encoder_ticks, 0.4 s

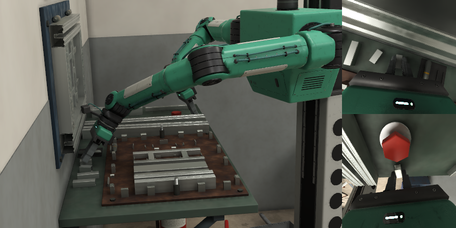R joints 93 100 -124 136 84 -87 42, 210 -432 16, -41 4 -91, -10 -100 0, 18. L joints 88 -3 -117 60 -116 49 -106, 771 -101 17, 58 -9 -81, -15 -99 0, 18. Torso joints 607. Base. Camera 1105 1434 563, -37 -89 -26, -92 40 -4
3104,3185,641,3592,2999,1060,2530,18,3050,2008,714,2732,733,2602,841,18,607,0,0,2048

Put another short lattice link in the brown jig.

3104,3185,641,3592,2999,1060,2530,9,3096,2020,721,2813,724,2684,950,10,607,0,0,2048
